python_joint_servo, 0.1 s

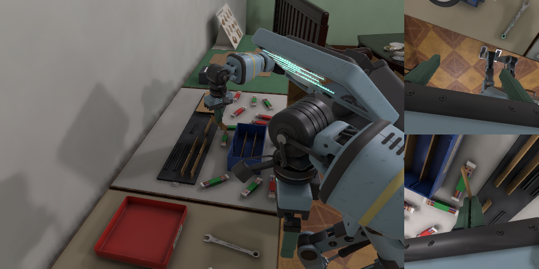R joints 139 60 -102 101 -82 91 -89, 518 -354 111, 0 -1 -100, 77 64 -1, 2. L joints 44 121 26 120 136 -102 40, 314 358 330, 0 0 -100, 0 -100 0, 110. Torso joints 315. Base. Camera 387 749 781, 15 -82 -55, -99 -16 -4
right.servo_j([2.426, 1.053, -1.784, 1.765, -1.438, 1.584, -1.562])
right.gripper.move(0.002)
left.servo_j([0.763, 2.117, 0.450, 2.092, 2.379, -1.778, 0.690])
left.gripper.move(0.110)
torso.move(0.315)
base.move(0.000, 0.000, 0.000)

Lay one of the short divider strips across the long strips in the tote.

right.servo_j([2.472, 1.084, -1.814, 1.883, -1.414, 1.575, -1.638])
right.gripper.move(0.000)
left.servo_j([0.764, 2.118, 0.452, 2.089, 2.380, -1.781, 0.688])
torso.move(0.313)
